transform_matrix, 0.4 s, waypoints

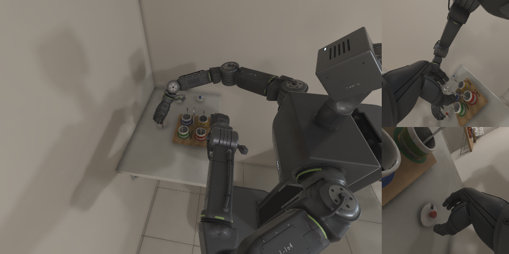R 653 -262 53, 38 -9 -92, 9 99 -6, 45, tips 12 11 105, 18 68 105, 3 68 105, -11 68 102, -23 70 92. L 346 -44 281, 16 -36 -92, 13 93 -34, 33, tips 13 -17 104, 18 -62 105, 3 -62 106, -10 -62 102, -23 -64 91. Camera 387 398 804, 9 -64 -77, -99 -15 1
right matrix: -0.920 0.092 0.380 0.653 0.061 0.994 -0.094 -0.262 -0.386 -0.063 -0.920 0.053; gripper: 0.045; thumb: 0.012 0.011 0.105; index: 0.018 0.068 0.105; middle: 0.003 0.068 0.105; ring: -0.011 0.068 0.102; little: -0.023 0.070 0.092
left matrix: -0.978 0.127 0.163 0.346 0.062 0.932 -0.356 -0.044 -0.197 -0.339 -0.920 0.281; gripper: 0.033; thumb: 0.013 -0.017 0.104; index: 0.018 -0.062 0.105; middle: 0.003 -0.062 0.106; ring: -0.010 -0.062 0.102; little: -0.023 -0.064 0.091

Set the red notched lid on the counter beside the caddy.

right matrix: -0.922 0.079 0.378 0.652 0.049 0.995 -0.087 -0.261 -0.383 -0.062 -0.922 0.038; gripper: 0.022; thumb: 0.012 0.023 0.105; index: 0.018 0.056 0.105; middle: 0.003 0.056 0.105; ring: -0.011 0.056 0.102; little: -0.023 0.058 0.092
left matrix: -0.980 0.126 0.156 0.346 0.065 0.935 -0.349 -0.045 -0.190 -0.332 -0.924 0.281; middle: 0.003 -0.062 0.105
